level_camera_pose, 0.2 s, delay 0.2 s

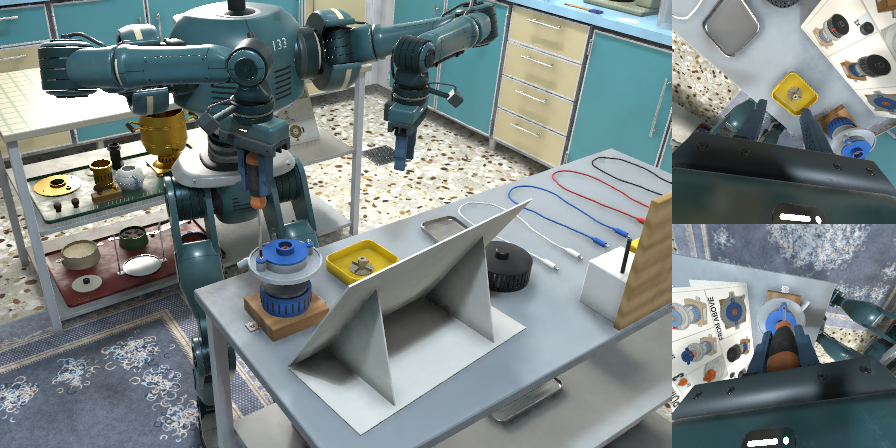R -121 524 995, 0 100 0, -83 0 56, 29. L 148 570 1206, -1 100 -1, -38 -1 -93, 47. Base. Camera 822, 1 51 86, 100 -2 0
R470631499500600500417500556029 L537642551499600499462499407047 B500500500

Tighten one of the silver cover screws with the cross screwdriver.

R470631498500600500406500465000
